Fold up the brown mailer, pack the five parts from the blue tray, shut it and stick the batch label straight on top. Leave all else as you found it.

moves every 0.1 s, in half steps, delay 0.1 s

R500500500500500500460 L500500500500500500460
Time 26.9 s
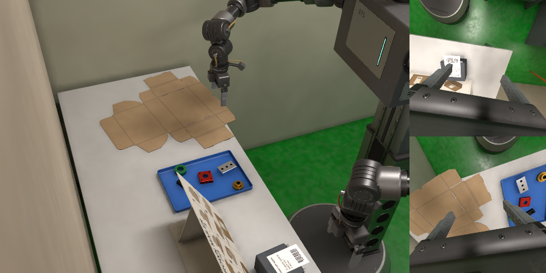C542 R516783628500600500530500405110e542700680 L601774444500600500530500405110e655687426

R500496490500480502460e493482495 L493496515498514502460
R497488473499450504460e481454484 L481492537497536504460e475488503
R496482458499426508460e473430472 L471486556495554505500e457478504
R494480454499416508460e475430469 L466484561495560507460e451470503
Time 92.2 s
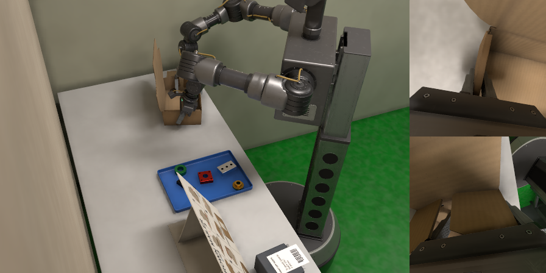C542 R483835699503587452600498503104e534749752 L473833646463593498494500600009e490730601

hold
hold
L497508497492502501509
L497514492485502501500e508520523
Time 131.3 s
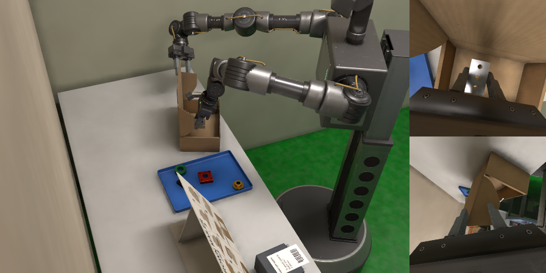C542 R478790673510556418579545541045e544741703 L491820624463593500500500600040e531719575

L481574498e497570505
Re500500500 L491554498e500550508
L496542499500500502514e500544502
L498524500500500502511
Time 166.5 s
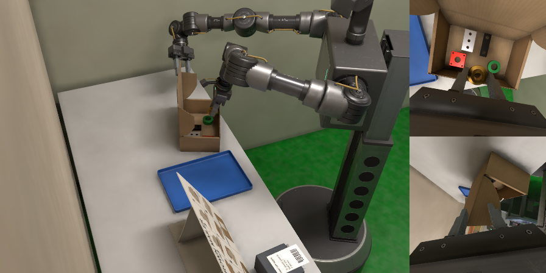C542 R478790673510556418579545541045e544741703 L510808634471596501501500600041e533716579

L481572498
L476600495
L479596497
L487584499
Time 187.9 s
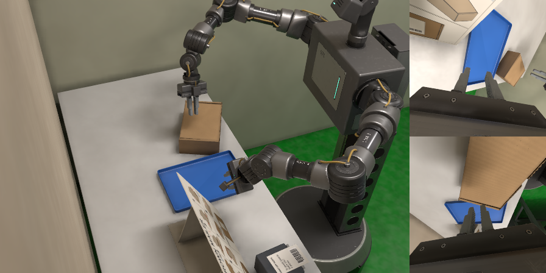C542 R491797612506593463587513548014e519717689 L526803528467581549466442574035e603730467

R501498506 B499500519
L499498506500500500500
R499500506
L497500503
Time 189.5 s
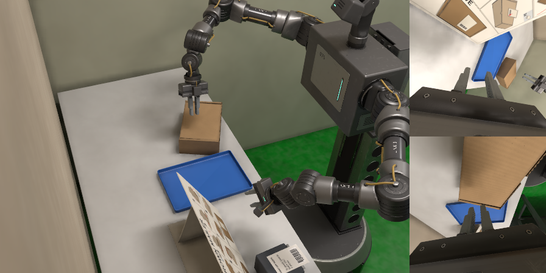C542 R492797619504592462592512538014e517719696 L545805511451571550458430558035e632735458

R502502622499538496500 L598518424528468519500
R502502624500538494500 L598518424528468519500
R504498625501538496500 L600516424528470519500
R505498625501538496500 L600514422530468520500
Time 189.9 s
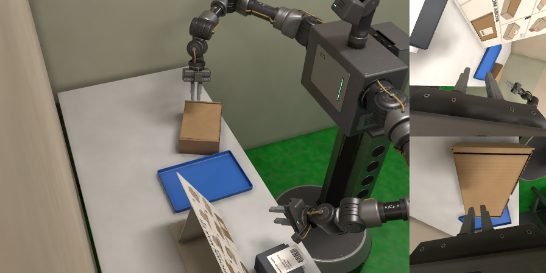C542 R493797642497592461599509514014e525720718 L564808496432555549458416535035e665740457

R504500616501536496500 L599518420530468520500
R501502577501524496500 L592522414530466522500
R499500535 L585524408530466522500
L572528403528468519500
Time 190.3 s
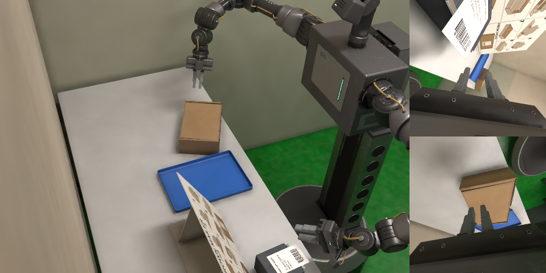C542 R493797661491592463600507494014e536723734 L582811481416536541465407510035e684738461

L559528404525472517500
L542524424519480513500
R500502500 L527516451514486512500
L510508478
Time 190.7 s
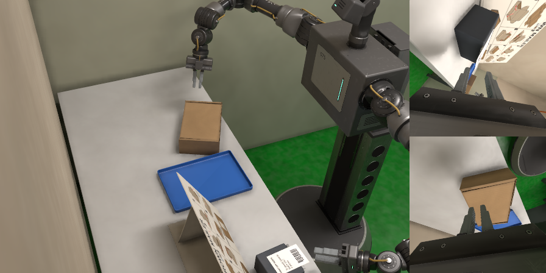C542 R493797661491593463600507494014e537723735 L594815464407522531475404491035e683742461

L502504492503496503500
hold
hold
hold
hold
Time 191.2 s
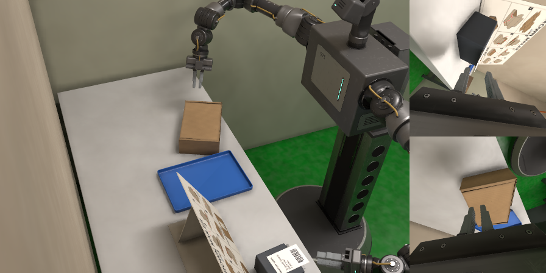C542 R493797661491593463600507494014e537723734 L594816463406519529477403488035e681745461

R500500502 L498500501
R497500503 L497500505
hold
R498500501
hold
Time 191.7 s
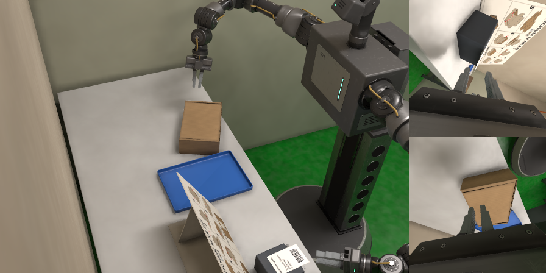C542 R493797662491593463600507494014e537723735 L594816463406519529477403488035e681745460

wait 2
L484502504
L469506509
L460508512
L460510511
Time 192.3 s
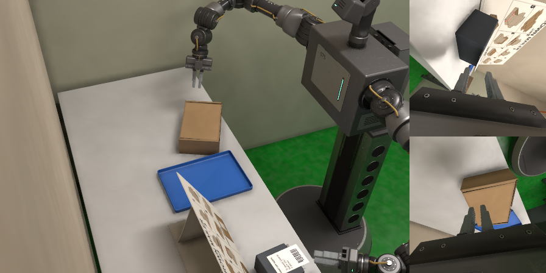C542 R493797662491593463600507494014e537723734 L591816464406519529477403488035e680746460

L460508512
L464506512
L475504508
hold
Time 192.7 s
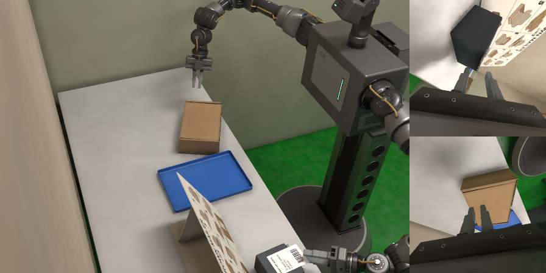C542 R493797662491593463600507494014e537723734 L584818466406519529477403488035e676748460

hold
L502500500500500500465
hold
L500500500
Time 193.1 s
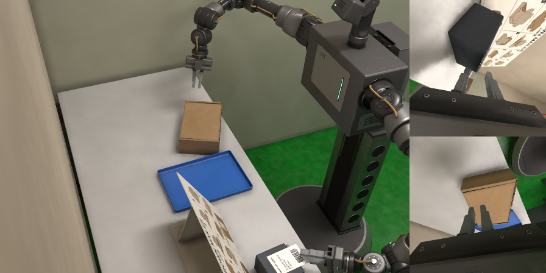C542 R493797662491593463600507494014e537723734 L582818467406519529477403488035e675749460

hold
hold
hold
hold
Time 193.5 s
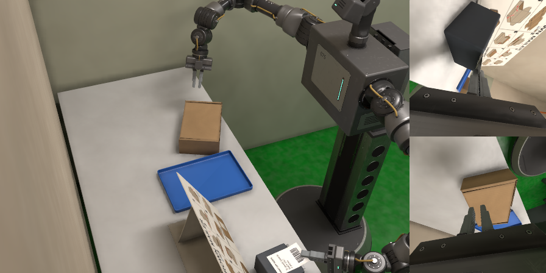C542 R493797662491593463600507494014e537723734 L582817467406518529479403489000e675748460

hold
hold
L509500504
L518490509
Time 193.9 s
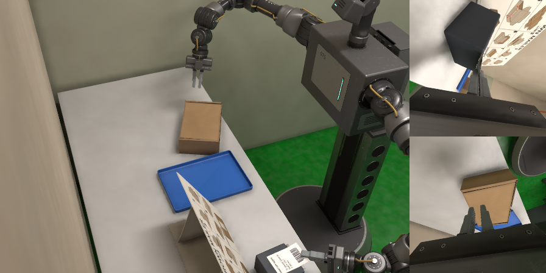C542 R493797662491593463600507494014e537723734 L582817467406517529479403489000e675749460

L524478512
L526466513
L520462511500500498500
L515464508
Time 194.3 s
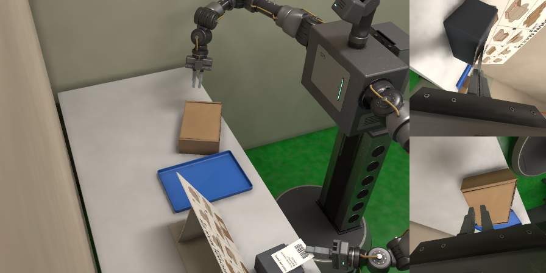C542 R493797662491593463600507494014e536723734 L586813469406519529477403488000e680744460

L513466505
L512464511
L506450534
L491438560
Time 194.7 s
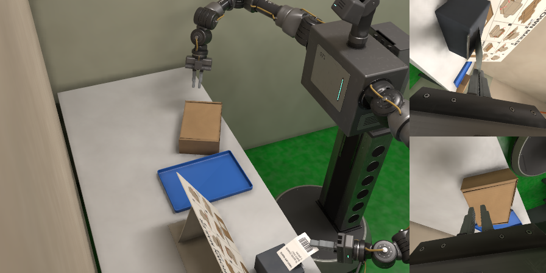C542 R493797662491593463600507494014e537723734 L589806470406519529476404488000e686739462

L475446582500504500500
L462466594500508500500
L455486598500510500500
L451496597500510500500
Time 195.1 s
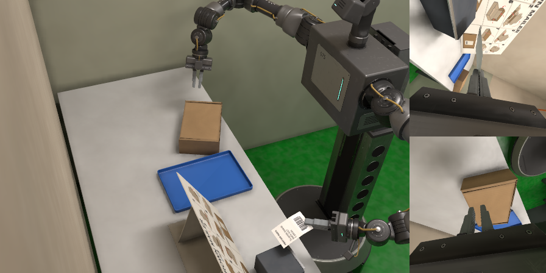C542 R493797662491593463600507494014e537723734 L583797486407519531476403489000e690735463

L451498597500510500500
L451500597500510500500
L450498599500510500500
L450500599500510500500e427540486
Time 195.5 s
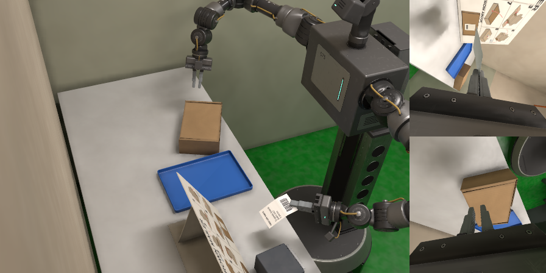C542 R493797662491593463600507494014e537723734 L574797504409519537476403490000e682740460

L450498599500512500500e419538488
L448498598500512500500
L450500599500510500500
L451500597500510500500
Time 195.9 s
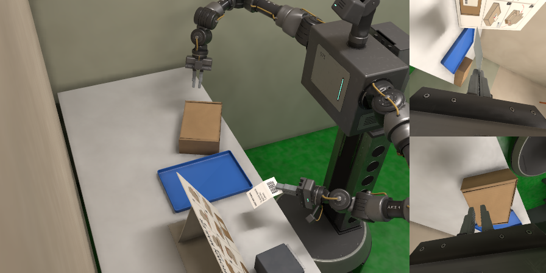C542 R493797662491593463600507494014e537723734 L564797523412519544475404492000e667748458

L451500597500510500500
L451500597500510500500e400546514
L450498599500510500500e394544521
L450498599500510500500e392540526
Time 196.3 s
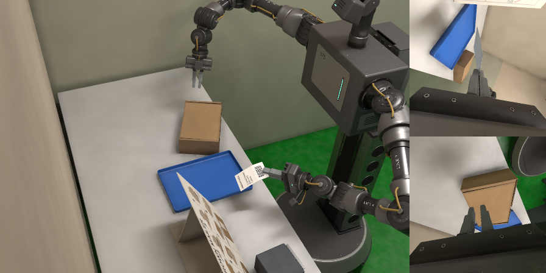C542 R493797662491593463600507494014e537723734 L555797541415519549475403494000e650758459

L448498598500510500500e392540535
L449500596500510500500e397538540
L451500597500510500500e398532544
L451500595500510500500e401528549
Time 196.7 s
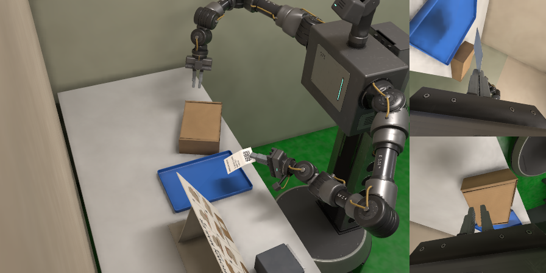C542 R493797662491593463600507494014e537723734 L545797560419519555474403495000e629765465

L451498595500510500500e402520554
L451500597500510500500e402518560
L451498597500510500500
L450500599500510500500
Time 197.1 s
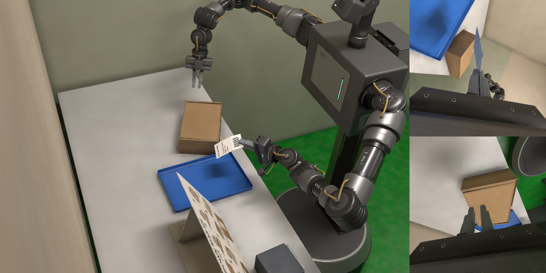C542 R493797662491593463600507494014e537723734 L535797578422519560474403497000e610770475

L451498597500508500500
L451500597500510500500e419502574
L451500597498510500500e421494577
L451498597498510500500e427492578
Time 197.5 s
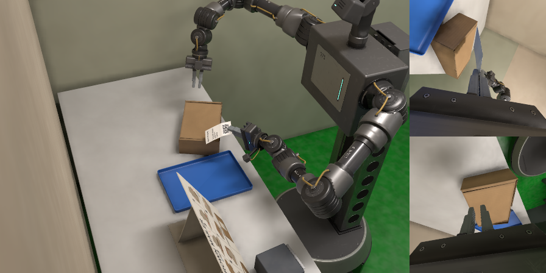C542 R493797662491593463600507494014e537723734 L525797597426518565474403498000e594772488

L451498597500510500500e434496580
L451498597500510500500e440494584
L451502595500510500500e445494585
L455506596500510500500e451498589
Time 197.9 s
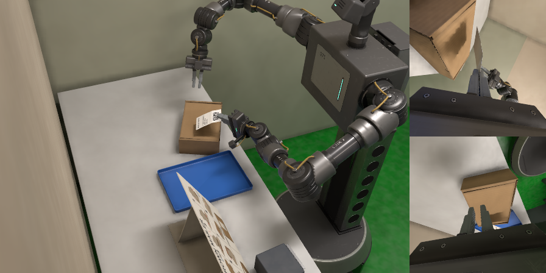C542 R493797662491593463600507494014e537723734 L516796615431519570474403500000e581771504

L463522596
L475532591
L489528559
L498512524
